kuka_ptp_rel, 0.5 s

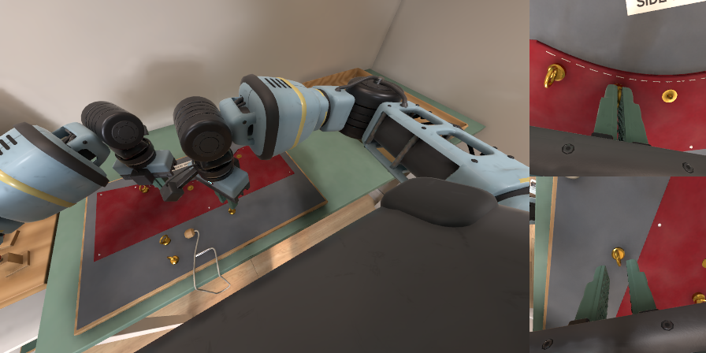R joints 115 23 -82 113 85 -98 -31, 429 -53 76, -1 -1 -100, 87 49 -1, 21. L joints 110 20 -78 82 76 -95 38, 572 85 37, 1 0 -100, -39 -92 0, 4. Torso joints 317. Base. Camera 207 -34 448, 53 -28 -80, -46 -89 0

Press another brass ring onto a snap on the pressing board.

R: PTP_REL {A1 -0.03, A2 -0.04, A3 -0.01, A4 -0.40, A5 0.02, A6 0.03, A7 -0.36}
L: PTP_REL {A1 -1.37, A2 -0.27, A3 -0.52, A4 -1.05, A5 -1.13, A6 1.33, A7 -0.72}
L: GRIP(0.0)
